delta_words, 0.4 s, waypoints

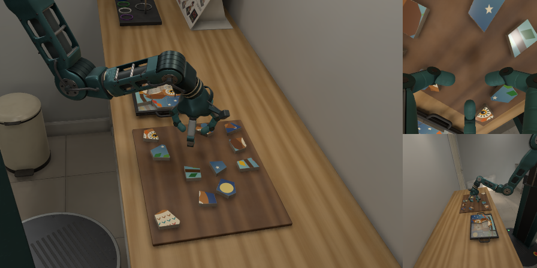R 28 750 918, 0 100 1, -91 0 -41, 50, tips 0 -33 138, 29 17 137, -29 17 137. Base. Camera 809, 4 63 78, 100 -7 0

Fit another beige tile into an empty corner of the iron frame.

R right 79 down 12 near 137 cw 10t500500500i500500500m500500500 B500500500
